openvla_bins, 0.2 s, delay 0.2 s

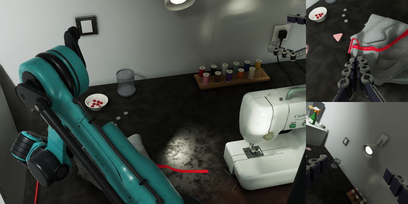R 365 -203 1014, -76 -33 55, 57 -75 34, 116. L -250 165 1161, 33 19 93, 89 27 -37, 2. Camera 1709, -2 -78 -63

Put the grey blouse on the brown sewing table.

128 128 128 128 128 128 255 113 145 132 126 125 126 0
